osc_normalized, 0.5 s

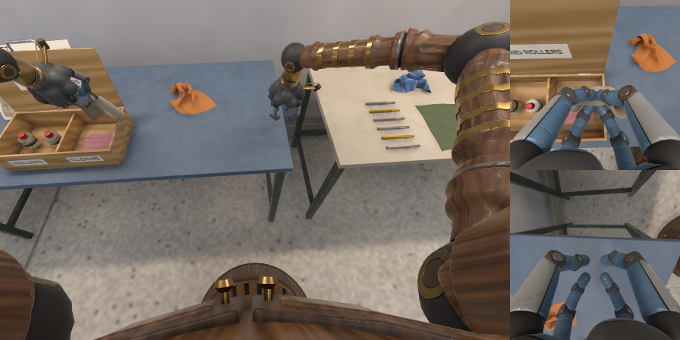R 789 -166 120, 21 0 -98, -69 71 -15, 35, tips 0 -28 179, 27 0 179, 0 27 179, -27 0 179. L 780 561 254, 58 -1 -81, 56 -71 41, 6, tips 0 14 177, 10 4 176, -2 -11 177, -12 -1 176. Base. Camera 106 -3 794, 51 -4 -86, -7 -100 0

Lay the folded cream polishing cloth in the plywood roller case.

[0.000, 0.000, 0.000, 0.000, 0.000, 0.000, 0.64, 0.000, 0.000, 0.000, 0.000, 0.000, 0.000, 0.000, 0.000, 0.000, 0.000, 0.000, 0.000, 0.215, 0.387, -0.164, 0.006, 0.043, 0.001, 1.00, 0.000, 0.000, 0.000, 0.000, 0.000, 0.000, 0.000, 0.000, 0.000, 0.000, 0.000, 0.000, 0.000, 0.000, 0.000]
